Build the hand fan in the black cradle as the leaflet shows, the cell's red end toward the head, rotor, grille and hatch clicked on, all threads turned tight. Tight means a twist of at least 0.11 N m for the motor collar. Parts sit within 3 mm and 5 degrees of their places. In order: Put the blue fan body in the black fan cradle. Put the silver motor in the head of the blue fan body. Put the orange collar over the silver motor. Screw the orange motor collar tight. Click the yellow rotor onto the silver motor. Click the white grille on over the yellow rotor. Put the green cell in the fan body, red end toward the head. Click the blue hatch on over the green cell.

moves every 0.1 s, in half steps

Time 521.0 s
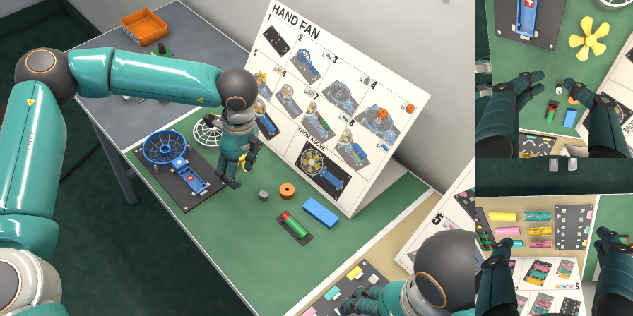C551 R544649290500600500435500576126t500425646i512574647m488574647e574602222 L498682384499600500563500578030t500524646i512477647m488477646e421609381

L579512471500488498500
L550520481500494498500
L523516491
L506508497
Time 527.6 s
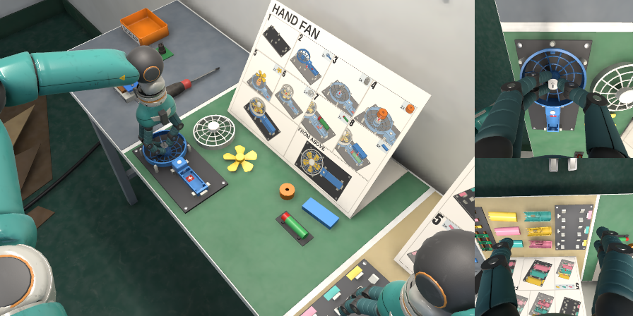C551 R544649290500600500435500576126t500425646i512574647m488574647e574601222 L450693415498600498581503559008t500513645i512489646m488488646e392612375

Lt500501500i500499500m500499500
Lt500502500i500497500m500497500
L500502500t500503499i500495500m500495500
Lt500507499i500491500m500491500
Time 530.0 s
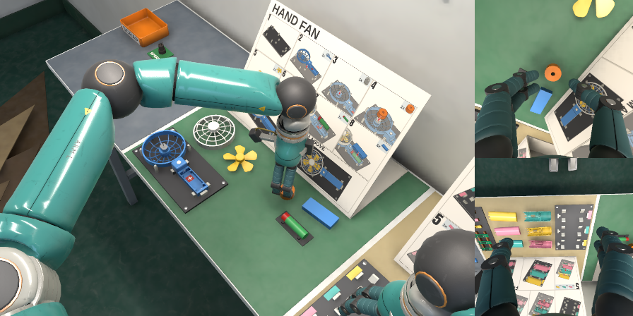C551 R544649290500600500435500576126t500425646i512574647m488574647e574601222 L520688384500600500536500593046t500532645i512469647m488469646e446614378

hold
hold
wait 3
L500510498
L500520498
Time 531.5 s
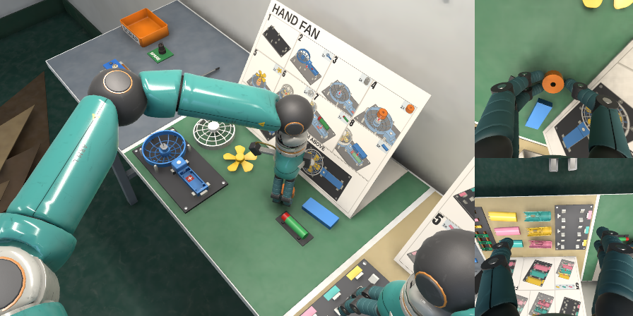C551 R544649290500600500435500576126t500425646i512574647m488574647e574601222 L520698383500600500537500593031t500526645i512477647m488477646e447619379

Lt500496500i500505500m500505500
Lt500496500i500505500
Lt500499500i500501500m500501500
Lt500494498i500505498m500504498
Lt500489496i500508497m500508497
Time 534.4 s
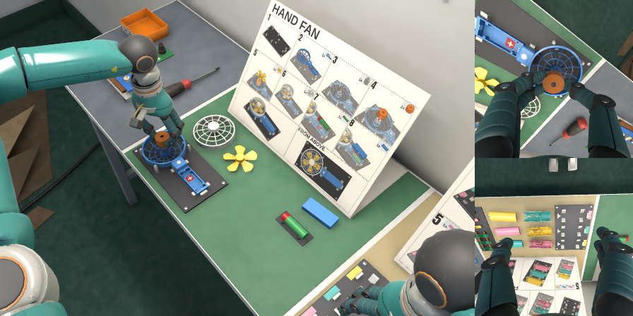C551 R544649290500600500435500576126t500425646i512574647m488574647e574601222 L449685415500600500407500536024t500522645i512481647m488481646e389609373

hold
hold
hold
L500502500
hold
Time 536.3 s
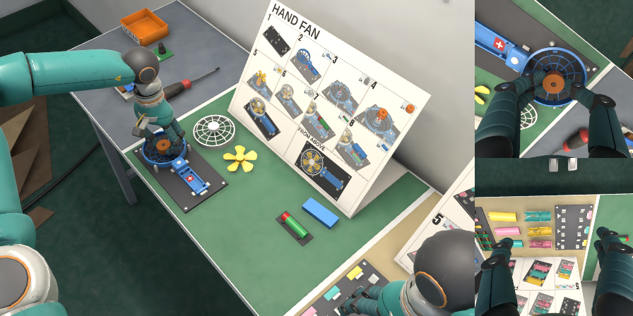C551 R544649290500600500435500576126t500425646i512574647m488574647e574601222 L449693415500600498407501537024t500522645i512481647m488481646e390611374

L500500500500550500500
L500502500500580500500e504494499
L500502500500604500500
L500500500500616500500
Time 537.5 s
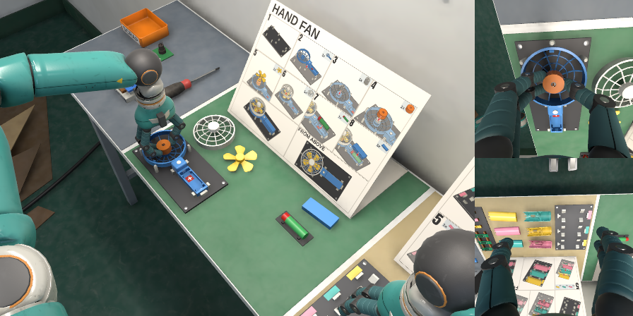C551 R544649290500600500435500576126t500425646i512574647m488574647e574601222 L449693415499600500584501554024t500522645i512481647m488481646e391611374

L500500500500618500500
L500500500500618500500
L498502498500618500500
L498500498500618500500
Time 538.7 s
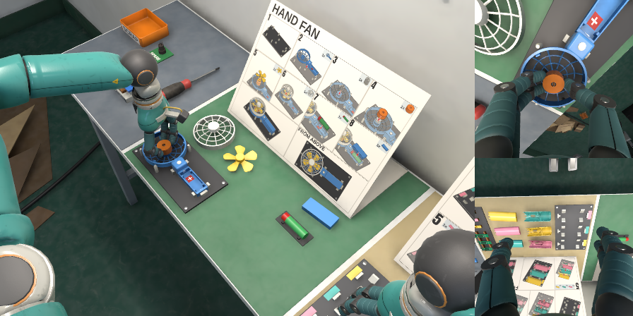C551 R544649290500600500435500576126t500425646i512574647m488574647e574601222 L449693415502600500461501408026t500523645i512480647m488480646e389611374

L500498500500510500500t500503500i500497500m500497500
L500498500500480500500t500504500i500496500m500496500e504494499
L500498500500452500500t500503500
L500498500500422500500t500501500i500496500m500497500
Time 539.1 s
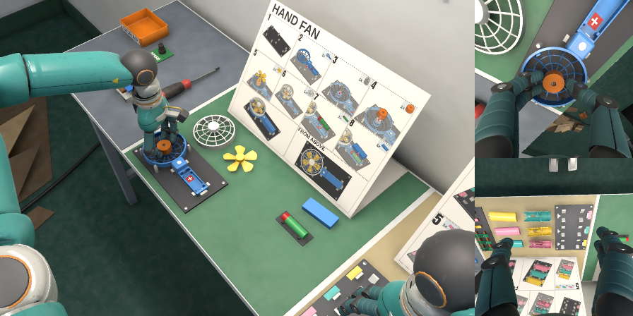C551 R544649290500600500435500576126t500425646i512574647m488574647e574601222 L449693415502600501472501404034t500527645i512476647m488476646e389610374

L500502500500400500500m500497500
L500502500500392500500
L502500500500390500500
L502500500500390500500
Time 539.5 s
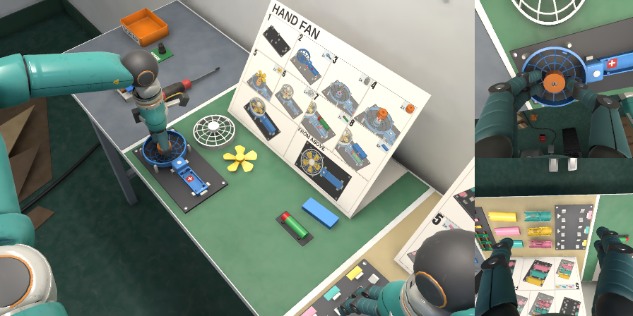C551 R544649290500600500435500576126t500425646i512574647m488574647e574601222 L449693415501600501547501411037t500527645i512473647m488474646e389611374

L502500500500390500500t500501500
L500500500500388500500
L500500500500388500500e504494499
L500500500500388500500
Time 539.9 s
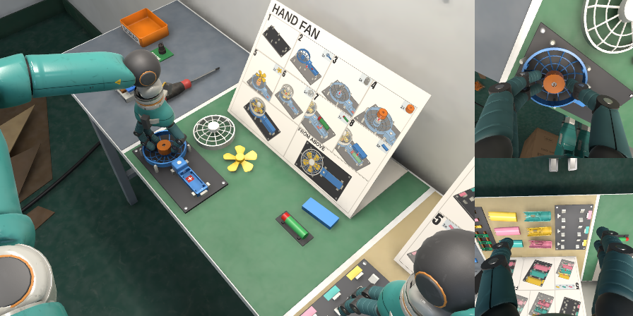C551 R544649290500600500435500576126t500425646i512574647m488574647e574601222 L449693415499600501597501474037t500528645i512473647m488474646e390611374

L502498500500388500500
L498500500500390500500
L500500502500390500500
L500500502500390500500
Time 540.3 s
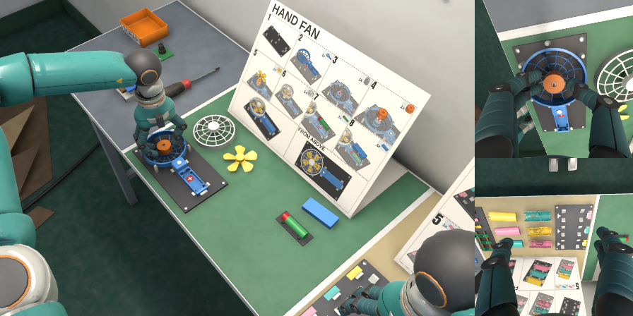C551 R544649290500600500435500576126t500425646i512574647m488574647e574601222 L449693415499600501590501544038t500528645i512473647m488474646e391611374

L500500500500388500500
L500500500500388500500
L500500500500388500500e504494499
L500500500500390500500
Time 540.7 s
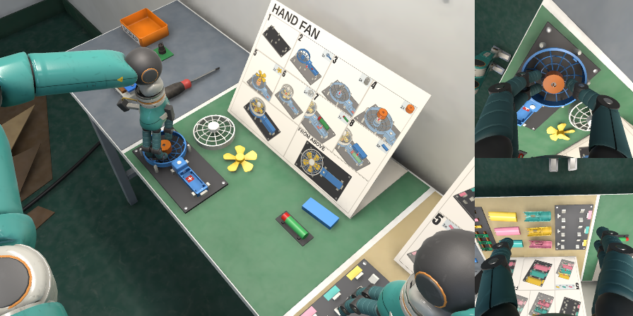C551 R544649290500600500435500576126t500425646i512574647m488574647e574601222 L449693415499600499519501598038t500528645i512473647m488474646e391610375

L500500502500392500500t500497500i500505500m500504500
L498502500500412500500t500496500
L500500500500436500500t500496500i500505500m500504500
L500500500500466500500t500496500i500505499m500504500
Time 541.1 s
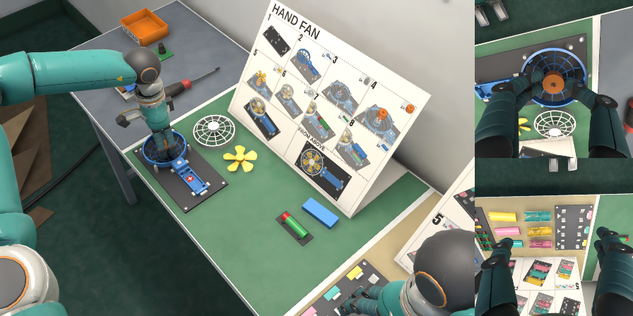C551 R544649290500600500435500576126t500425646i512574647m488574647e574601222 L449693415499600498455501589030t500525645i512478647m488477646e391610374

L500500500500488500500t500496500i500505500m500504500
Lt500501500i500505500m500504500
Lt500499500i500501500m500499500
Lt500495498i500503498m500503499
Lt500488496i500506497m500506498
Lt500486495i500509497m500509497
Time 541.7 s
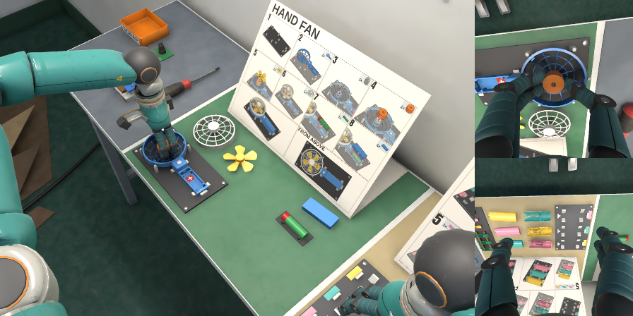C551 R544649290500600500435500576126t500425646i512574647m488574647e574601222 L449693415500600498450501587025t500522645i512480646m488480646e391610374

Lm500509497
L500500500500502500500i500510497
L500500500500520500500t500491497i500508498m500508498
L500502500500546500500t500493498i500506498m500506498
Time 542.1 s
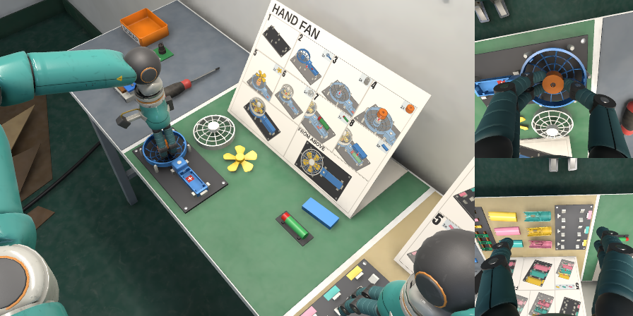C551 R544649290500600500435500576126t500425646i512574647m488574647e574601222 L449693415500600498455501589025t500522645i512480646m488480646e391610374

L500502500500574500500
L500502500500598500500t500492498
L500502498500608500500
L500500498500612502500i500507498
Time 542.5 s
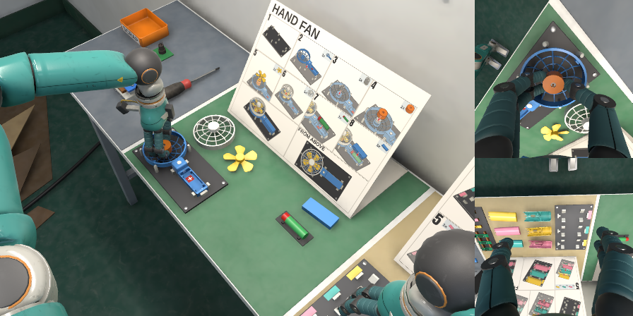C551 R544649290500600500435500576126t500425646i512574647m488574647e574601222 L449693415499600499530501595025t500522645i512480646m488480646e391611375

L500500500500612502500t500490497m500507498e504494499
L500502500500610500500t500488496i500508498m500508498
L500500500500612500500t500490497m500507498
L500500500500612500500t500489497m500508498
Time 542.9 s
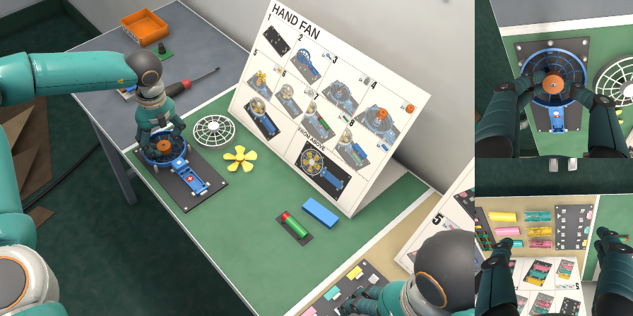C551 R544649290500600500435500576126t500425646i512574647m488574647e574601222 L449693415498600501590501543025t500522645i512480646m488480646e391610374

L500500500500610500500t500488496i500509497
L500502500500610500500
L498502498500610500500m500509497
L498500498500612500500
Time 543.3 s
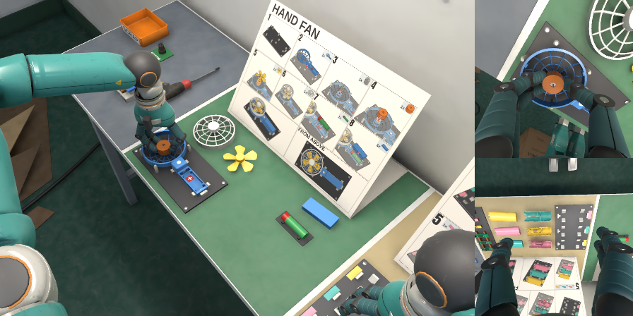C551 R544649290500600500435500576126t500425646i512574647m488574647e574601222 L449693415500600502593501463025t500522645i512480646m488480646e390611374

L498500500500612500500
L500500500500610500500
L500500500500610500500
L500500500500610500500
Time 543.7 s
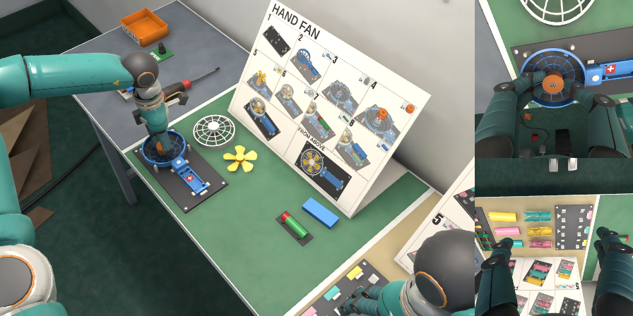C551 R544649290500600500435500576126t500425646i512574647m488574647e574601222 L449693415501600502536501407024t500522645i512480646m488480646e389611374

L500500502500610500500e504494499
L500500502500610502500t500491497i500507498m500507498
L500500500500590500500t500496499i500503499m500503499
L498502500500568500500t500501500i500499500m500499500
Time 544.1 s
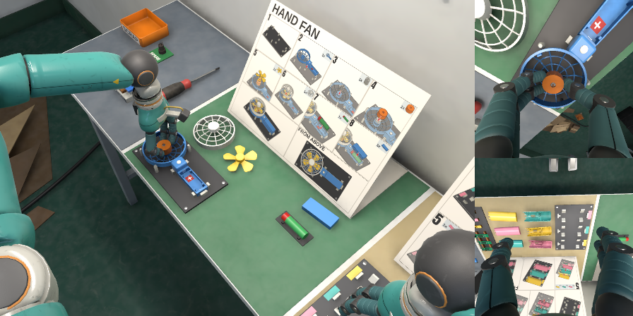C551 R544649290500600500435500576126t500425646i512574647m488574647e574601222 L449693415502600501471501404025t500522645i512480646m488480646e389610374

L498500500500538500500t500502500i500498500m500498500
L500500500500510500500t500503500i500497500m500497500
L500500500500482500500t500503500i500497500m500497500
L500498500500456500500m500497500
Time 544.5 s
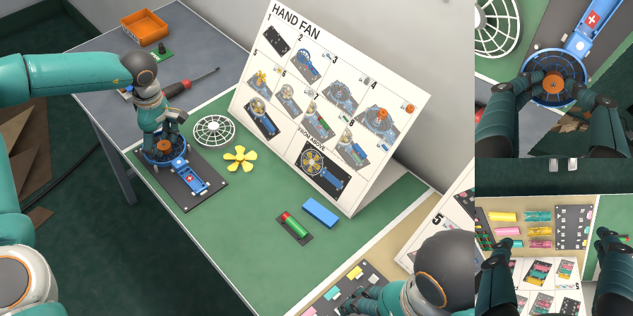C551 R544649290500600500435500576126t500425646i512574647m488574647e574601222 L449693415502600501465501406032t500526645i512477646m488476646e389610374

L500498500500426500500i500497500
L500500500500404500500t500501500m500498500
L502500500500394500500t500501500i500498500
L502500500500390500500
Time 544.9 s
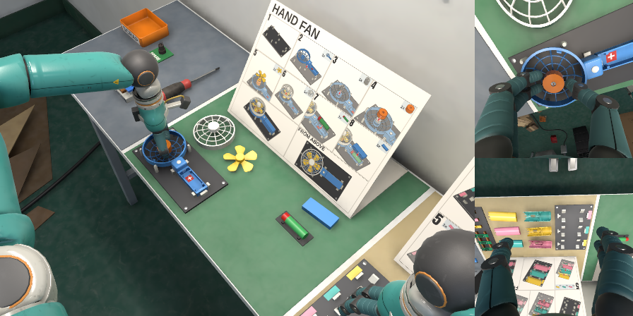C551 R544649290500600500435500576126t500425646i512574647m488574647e574601222 L449693415501600502534501406036t500527645i512474646m488474646e389611374

L500500498500392500500
L500500500500392500500
L502500500500390500500
L502500500500390500500e506496501
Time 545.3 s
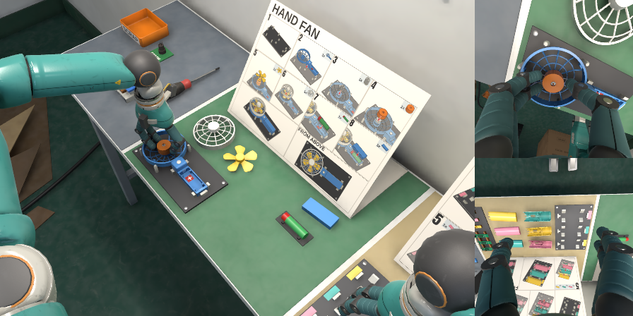C551 R544649290500600500435500576126t500425646i512574647m488574647e574601222 L449693415499600501592501460036t500527645i512474646m488474646e390611374

L500500500500390500500
L500500502502390500500
L500502500500390500500
L500500500500390500500
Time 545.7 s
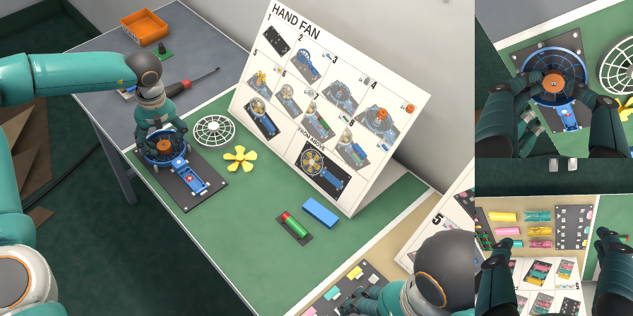C551 R544649290500600500435500576126t500425646i512574647m488574647e574601222 L449693415498600501592501539036t500527645i512474646m488474646e391611374

L500500500500390500500
L500500502500390500500
L500500502500390500500e504494499
L500500500502392500500
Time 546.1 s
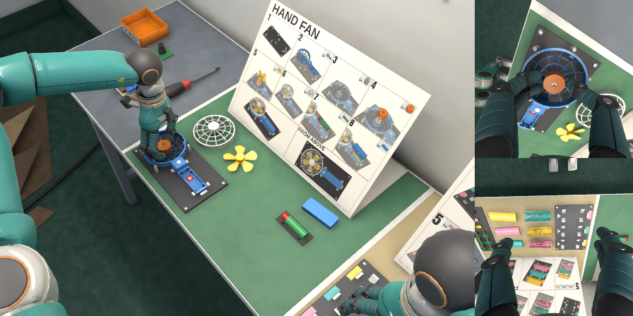C551 R544649290500600500435500576126t500425646i512574647m488574647e574601222 L449693415498600499535501594036t500527645i512474646m488474646e391611375

L502498500502392500500
L498500500500390500500
L498500502500390498500
L498502500500392498500t500497500i500503500m500503500
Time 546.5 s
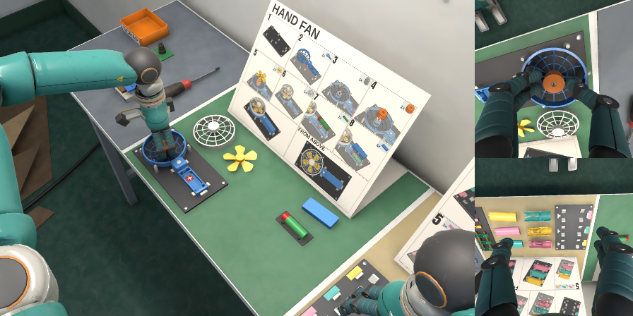C551 R544649290500600500435500576126t500425646i512574647m488574647e574601222 L449693415499600499465501594036t500527645i512474646m488474646e391611375

L500500500500410500500t500496500i500505500m500504500
L500498500500436500500t500496500
L500500500500464500500t500496500i500505500m500504500
Lt500496500i500505500m500504500
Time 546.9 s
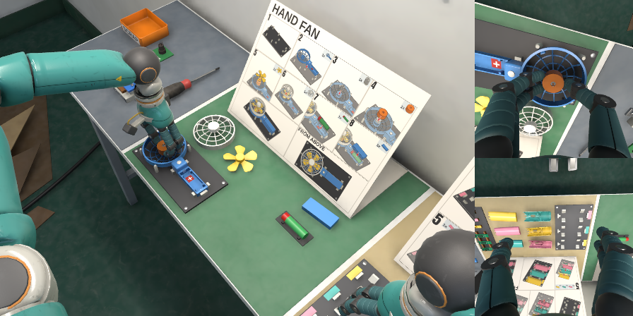C551 R544649290500600500435500576126t500425646i512574647m488574647e574601222 L449693415500600499424501565028t500523645i512478647m488478646e391611374

Lt500501500i500499500m500504500
Lt500499500i500501500m500501500
Lt500493498i500505498m500503499
Lt500488496i500509497m500506498
L500500500500504500500t500490497i500508498
L500502500500540500500
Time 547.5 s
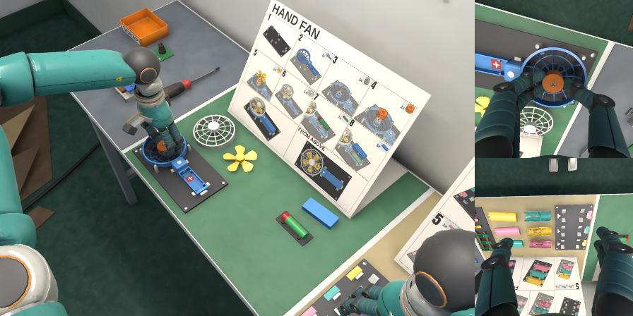C551 R544649290500600500435500576126t500425646i512574647m488574647e574601222 L449693415500600498425501566025t500522645i512479646m488480646e391611374

L500502500500582500500e506496501
L500502500500604500500
L502502500500610500500t500490497i500509498m500507498
L500502500500614502500t500489497
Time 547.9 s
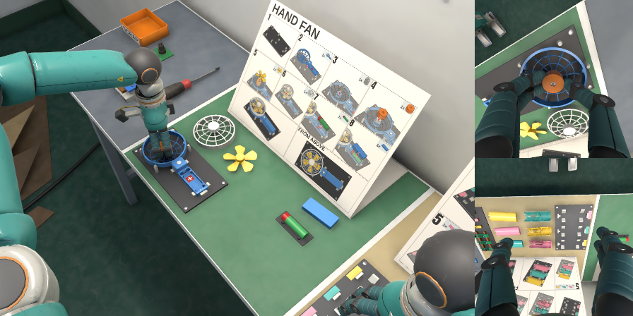C551 R544649290500600500435500576126t500425646i512574647m488574647e574601222 L449693415499600499495501600025t500522645i512480647m488480646e391610375

L500502500500614502500t500488496i500510497m500508498
L500502500500612500500t500487496i500511497m500509498
L500502498500614500500m500509497
L500500500500614500500
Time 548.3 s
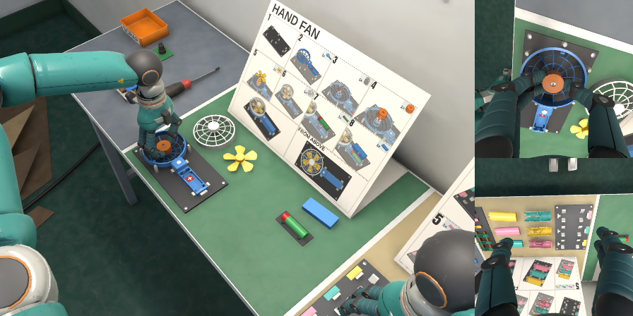C551 R544649290500600500435500576126t500425646i512574647m488574647e574601222 L449693415498600500563501577025t500521645i512480647m488480646e391611375

L500502500500612500500
L500502500500612500500e500494498
L500500500500612500500
L500500500500612500500
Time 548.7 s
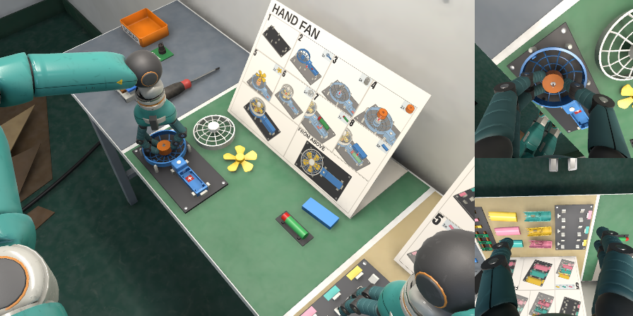C551 R544649290500600500435500576126t500425646i512574647m488574647e574601222 L449693415499600502600501495025t500521645i512480647m488480646e391610374

L498502500500614500500
L498502500500614500500
L498500500500610500500
L500500500500598500500
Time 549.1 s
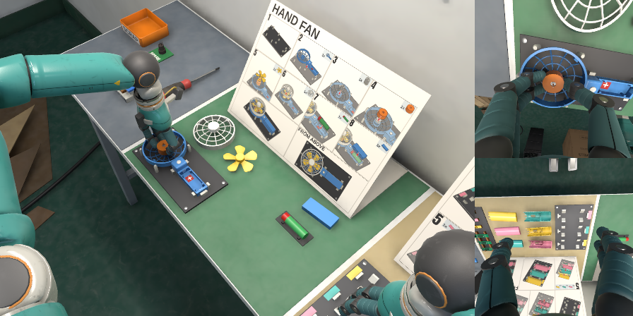C551 R544649290500600500435500576126t500425646i512574647m488574647e574601222 L449693415501600502564501423025t500522645i512480647m488480646e390611374

L500502500500580500500
L500502500500560500500
L500500500500546500500
L500500500500538500500
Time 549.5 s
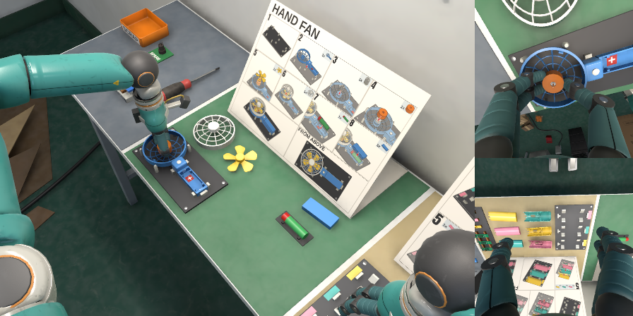C551 R544649290500600500435500576126t500425646i512574647m488574647e574601222 L449694415501600502530501405025t500521645i512480647m488480646e389611374

L500500500500538500500
L500500500500538500500
L500500500500538500500
L500500500500536502500
